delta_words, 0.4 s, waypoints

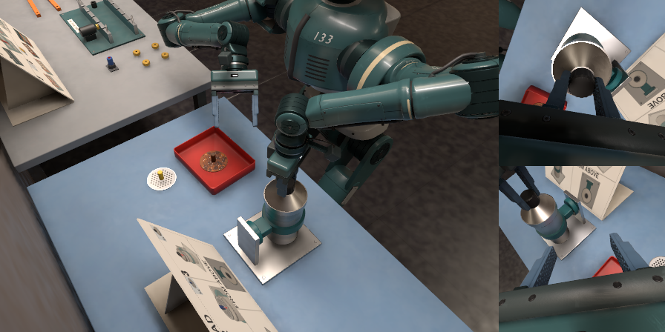R -32 678 717, 3 64 -76, -100 0 -4, 80. L 83 714 556, 1 100 1, -52 1 -85, 35. Base. Camera 928, 0 76 65, 100 0 0

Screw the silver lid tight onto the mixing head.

R right 0 L down 4 cw 41 close 35 B500500500
